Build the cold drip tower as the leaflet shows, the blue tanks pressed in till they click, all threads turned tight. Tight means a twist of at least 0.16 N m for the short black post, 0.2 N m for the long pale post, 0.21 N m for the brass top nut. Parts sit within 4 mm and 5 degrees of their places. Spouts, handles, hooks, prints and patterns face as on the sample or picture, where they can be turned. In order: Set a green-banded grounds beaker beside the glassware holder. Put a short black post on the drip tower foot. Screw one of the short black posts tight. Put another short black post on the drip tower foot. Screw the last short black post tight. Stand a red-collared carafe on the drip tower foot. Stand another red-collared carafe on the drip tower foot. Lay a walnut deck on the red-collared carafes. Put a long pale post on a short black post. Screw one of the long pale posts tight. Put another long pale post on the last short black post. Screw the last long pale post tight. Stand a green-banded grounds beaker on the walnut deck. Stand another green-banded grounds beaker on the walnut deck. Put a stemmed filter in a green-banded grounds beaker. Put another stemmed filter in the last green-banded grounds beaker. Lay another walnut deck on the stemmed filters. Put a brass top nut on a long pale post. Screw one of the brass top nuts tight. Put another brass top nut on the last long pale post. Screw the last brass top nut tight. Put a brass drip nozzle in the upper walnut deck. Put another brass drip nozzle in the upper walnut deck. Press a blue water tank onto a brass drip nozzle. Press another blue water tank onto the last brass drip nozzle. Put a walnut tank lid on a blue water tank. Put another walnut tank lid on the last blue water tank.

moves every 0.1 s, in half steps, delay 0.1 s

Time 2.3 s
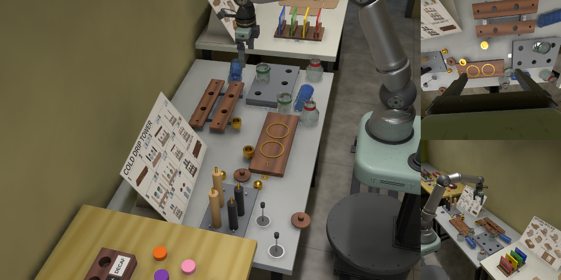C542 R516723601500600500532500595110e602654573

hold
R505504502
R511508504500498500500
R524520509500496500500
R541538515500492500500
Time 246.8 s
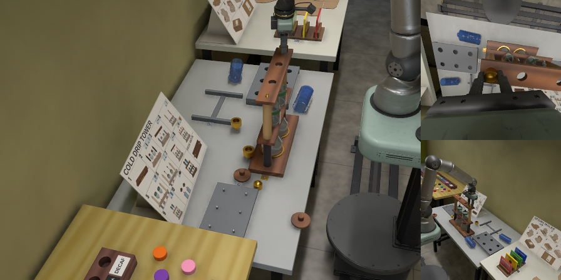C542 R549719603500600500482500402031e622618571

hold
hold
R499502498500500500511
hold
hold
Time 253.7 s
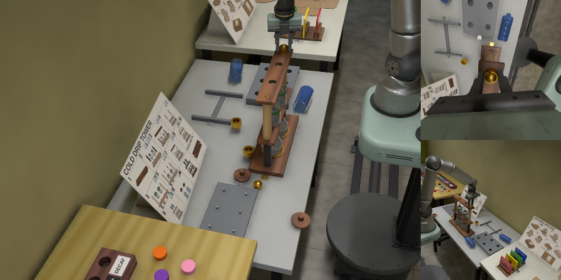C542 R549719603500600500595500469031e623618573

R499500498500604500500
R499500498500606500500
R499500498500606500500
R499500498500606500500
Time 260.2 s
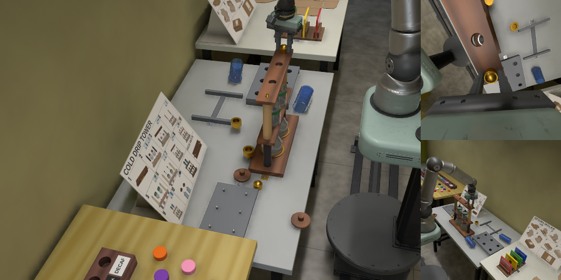C542 R549719603500600500430500571030e625619577

R500500500500608500500
R500500500500608500500
R500500500500606500500
R500500500500606500500e498500501
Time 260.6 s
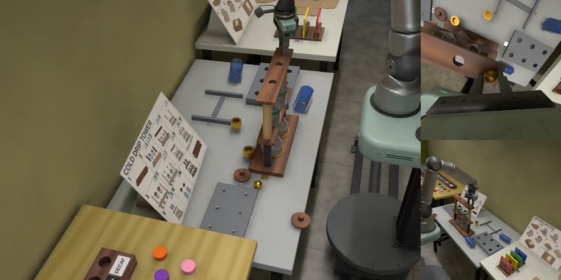C542 R549719603500600500504500600030e624618575

R499500498500606500500
R501500497500606500500
R501500497500606500500
R499500498498606501500
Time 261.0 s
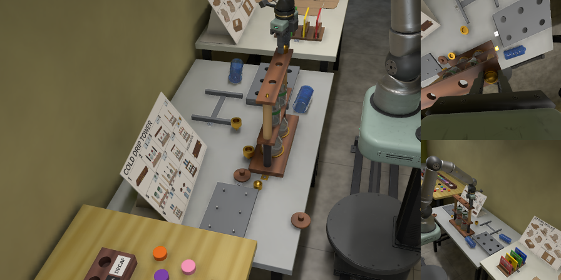C542 R549720603500600500575500566030e624618574

R499500498498606501500
R499500498498606501500
R499500498500606500500
R499500498500608500500
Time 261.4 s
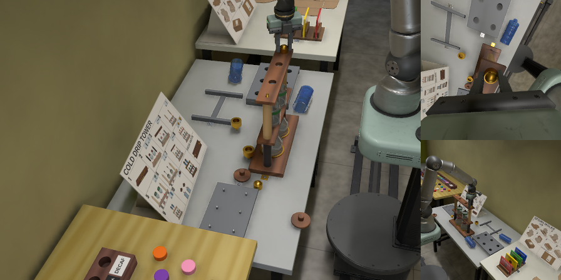C542 R549720603501600500600499490030e623618573

R499500498500606500500
R499500498501606502500
R499500498501606502500
R499500498501606502500
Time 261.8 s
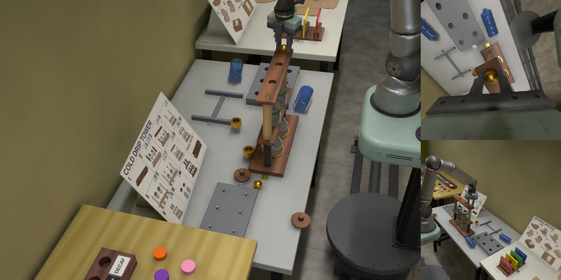C542 R549720603501600500561500421030e622618572

R499500498501606502500
R499500498501606502500
R499500498500600500500
R499500498500562500500
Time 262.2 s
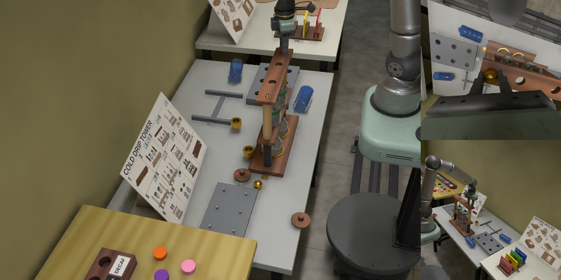C542 R549720603500600500487500401030e622618571

hold
hold
hold
R499500498500502500511
hold
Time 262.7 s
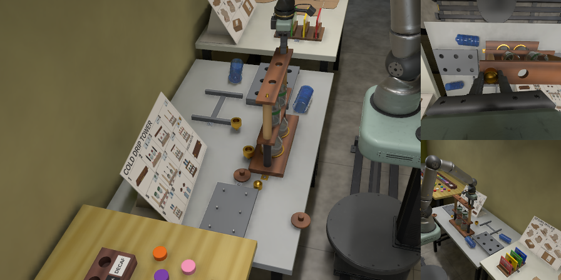C542 R549720603500600500478500402030e622618571

hold
hold
R500500500500476500500e503502507
R500500500500436500500
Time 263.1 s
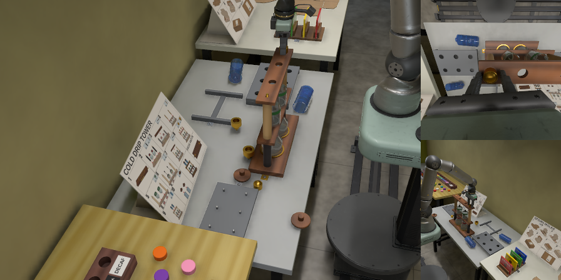C542 R549720603500600500480500402041e622618571

R501500502500410500500
R500500500500400500500
R500500500500400500500
R500500500500400500500
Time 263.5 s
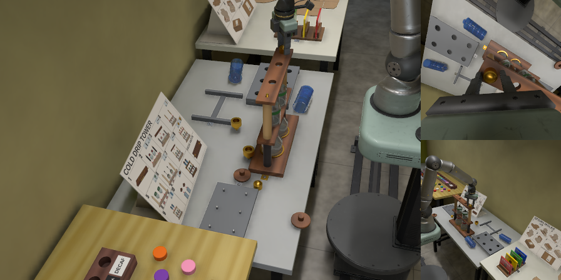C542 R549720603500600500546500411041e622618572

R500500500500400500500
R501500502500400500500
R500500500500400500500
R500502500500400500500
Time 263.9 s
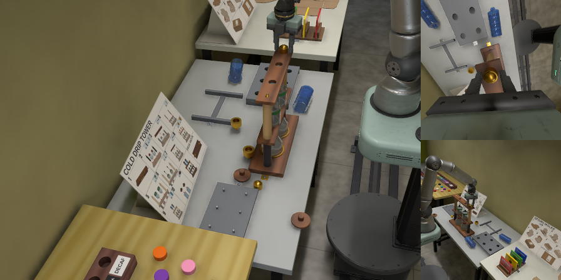C542 R549720603500600500595500468041e623618573

R500502500500402500500e505500511
R500500500500400500500
R501500502500400500500
R500500500500400500500
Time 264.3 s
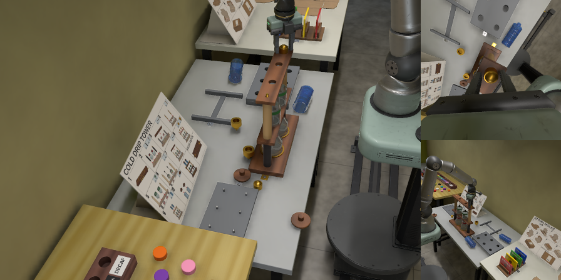C542 R549720603500600500590500543041e623618574

R500500500500400500500
R500500500500400500500
R500500500500400500500
R500500500500400500500
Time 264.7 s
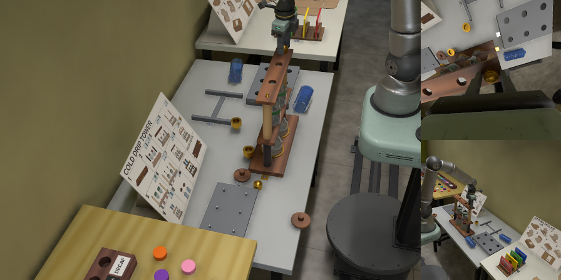C542 R549720603500600500536500593041e624618575

R500500500500402500500e506502513
R499500498500402500500
R500500500502400499500
R500500500502400499500
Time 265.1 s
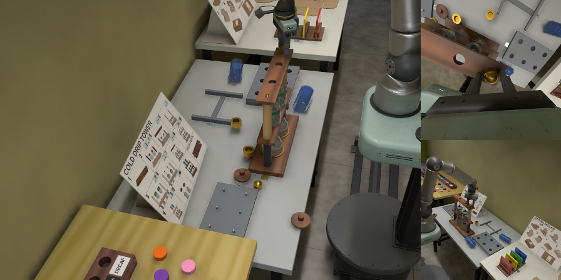C542 R549720603500600500461500592041e625619577

R500500500500402500500
R501500502500400500500e507502517
R500500500500422500500
R500500500500464500500
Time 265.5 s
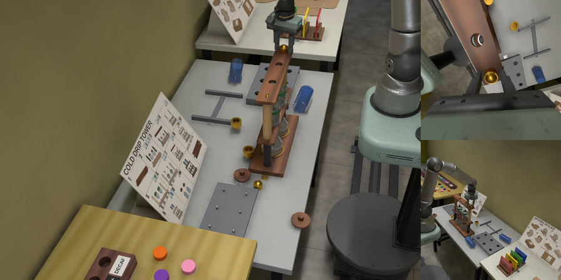C542 R549720603500600500409500541041e626619580

hold
hold
R500500500500500500460
hold
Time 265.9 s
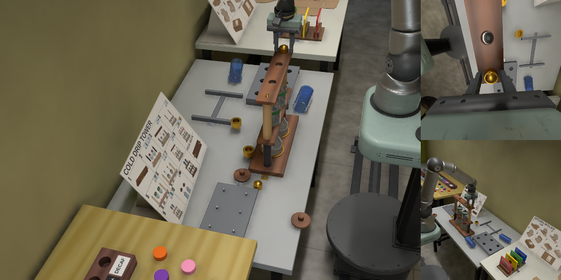C542 R549720603500600500406500533040e626619580

R500500500
hold
R500500500500524500500
R500500500500566500500
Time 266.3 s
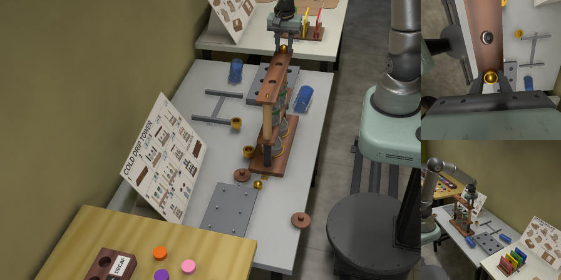C542 R549720603500600500408500539031e626619580

R500500500500598500500
R500500500500608500500
R500500500500608500500
R500500500500608500500
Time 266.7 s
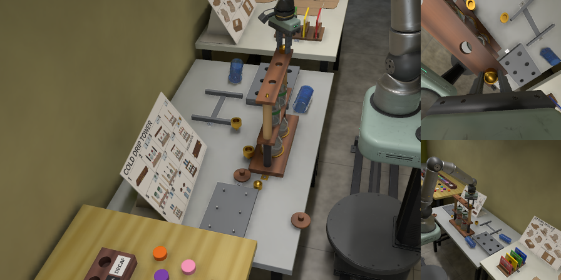C542 R549720603500600500459500591031e624619577

R502500499500610500500
R502500499501606502500
R502500499500606500500
R502500499500608500500
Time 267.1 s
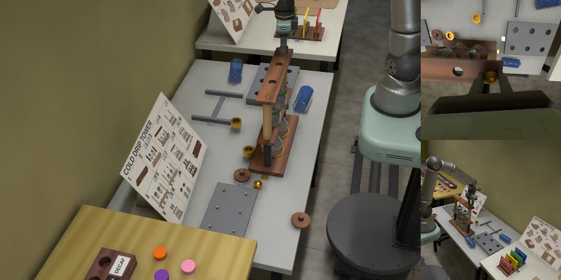C542 R549720603500600500537500593031e624618575

R501500497500608500500
R499500498500608500500
R499500498500584500500
R500500500500540500500
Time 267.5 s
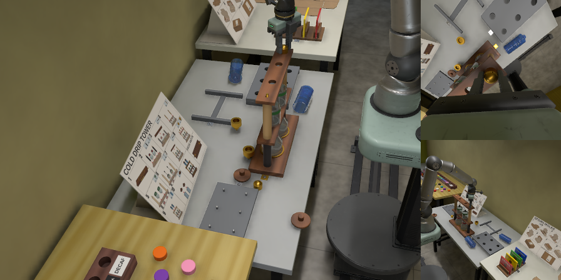C542 R549720603500600500589500545031e623618573

R499500498500514500500
hold
hold
R500500500500504500516
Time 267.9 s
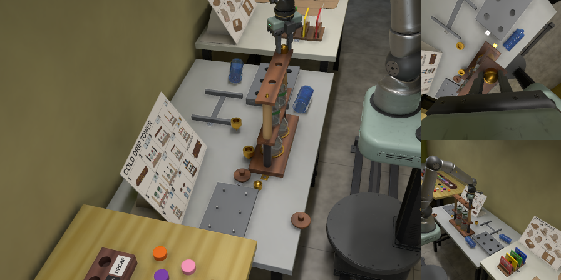C542 R549720603500600500591500541031e623618573

hold
hold
hold
hold
hold
